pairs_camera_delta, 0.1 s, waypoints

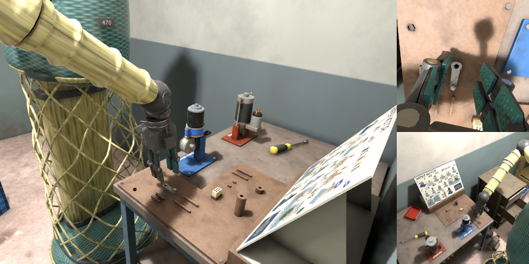R -100 114 747, 6 89 45, 74 -34 58, 44. Base. Camera 490, 6 -90 -43

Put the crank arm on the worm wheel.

position x=+2 y=+14 z=-2 rotation rx=-1.4 ry=-8.6 rz=+3.3 | base forward=+0 left=+0 turn_left=+0.0
